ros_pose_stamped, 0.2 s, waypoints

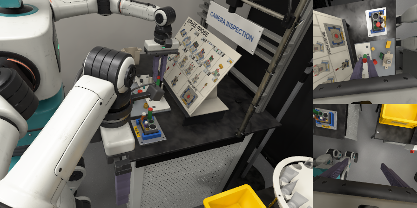R 230 -349 224, 0 0 -100, 0 -100 0, 128. L 515 96 153, 1 0 -100, -100 1 -1, 17. Base. Camera 179 -633 653, 33 70 -63, 93 -35 9
right_pose: {position: {x: 0.2302, y: -0.3494, z: 0.2241}, orientation: {x: -1.000, y: 0.000, z: 0.000, w: 0.001}}
right_gripper: {position: 0.1280}
left_pose: {position: {x: 0.5150, y: 0.0957, z: 0.1531}, orientation: {x: -0.704, y: 0.710, z: -0.002, w: 0.003}}
left_gripper: {position: 0.0168}
base: {forward: 0.0000, left: 0.0000, turn_left: 0.000}

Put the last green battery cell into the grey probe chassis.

right_pose: {position: {x: 0.2301, y: -0.3496, z: 0.2239}, orientation: {x: -1.000, y: 0.000, z: 0.000, w: 0.001}}
left_pose: {position: {x: 0.4920, y: 0.0492, z: 0.1701}, orientation: {x: -0.704, y: 0.710, z: -0.002, w: 0.001}}
left_gripper: {position: 0.0078}
base: {forward: -0.0001, left: 0.0000, turn_left: 0.000}
